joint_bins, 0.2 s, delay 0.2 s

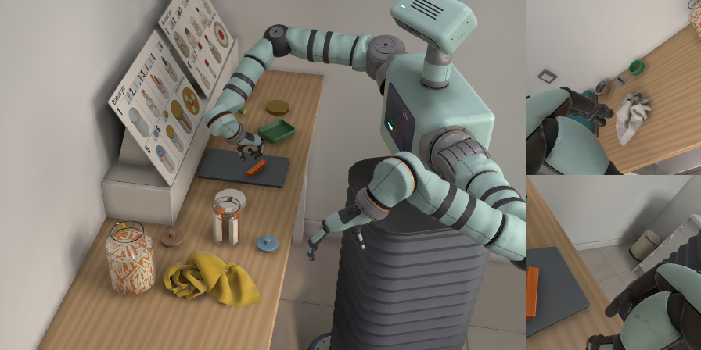R joints 82 52 -101 84 -104 114 4, 399 -275 143, 2 -17 -99, -100 -6 -1, 13, tips 13 21 105, 13 58 105, 5 36 62. L joints -19 94 49 116 122 -96 54, 356 434 434, 0 0 -100, -100 0 0, 81, tips 13 10 103, 18 -89 104, 3 -90 105. Torso joints 374. Base. Camera 695 1378 1383, -16 -77 -61, -98 19 2

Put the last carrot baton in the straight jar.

103 149 145 127 148 106 152 41 128 128 128 128 128 128 128 128 128 128 128 128 128 128 128 128 255 128 128 128 128 128 128 128 128 128 128 128 128 128
